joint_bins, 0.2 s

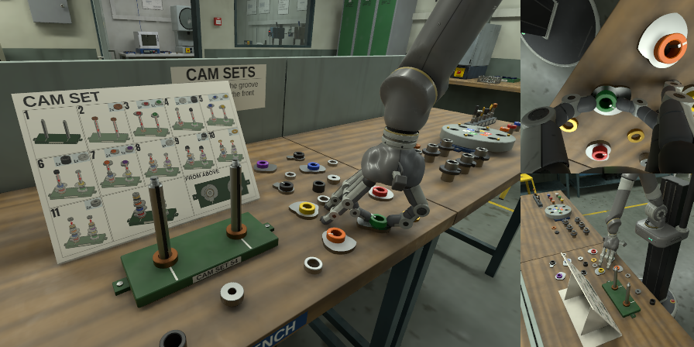R joints 10 20 5 140 -9 22 -35, 404 -24 13, 2 1 -100, 88 47 2, 29, tips 0 -29 157, 30 104 173, 0 23 159, -30 104 173. Torso joints 769. Camera 206 516 362, 65 -63 -43, -68 -73 3

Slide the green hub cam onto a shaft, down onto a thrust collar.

126 115 127 128 129 141 132 24 128 128 128 128 128 128 128 128 128 128 128 128 128
